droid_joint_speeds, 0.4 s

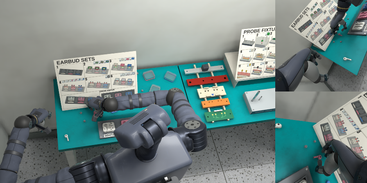R joints 55 18 -85 95 27 -65 57, 505 50 28, -1 0 -100, 89 46 -1, 16, tips 17 25 107, 17 68 108, 6 43 74, -10 41 65, -22 40 59. L joints 23 69 -31 110 80 -55 -16, 483 310 128, 0 -1 -100, -74 67 -1, 40, tips 15 -9 124, 15 -85 125, 6 -43 74, -10 -40 66, -21 -39 60. Torso joints 732. Base. Camera -299 273 1659, 44 -26 -86, -39 -92 7

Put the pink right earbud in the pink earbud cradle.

[0.04, 0.01, -0.02, -0.09, 0.06, 0.09, -0.04, 0.83, 0.000, 0.000, 0.000, 0.000, 0.000, 0.000, 0.000, 0.000, 0.000, 0.000, 0.000, 0.000, 0.000, 0.000, 0.000, 0.00, 0.00, 0.00, 0.00, 0.00, 0.00, 0.00, 0.58, 0.000, 0.000, 0.000, 0.000, 0.000, 0.000, 0.000, 0.000, 0.000, 0.000, 0.000, 0.000, 0.000, 0.000, 0.000, 0.001, 0.000, 0.000, 0.000]
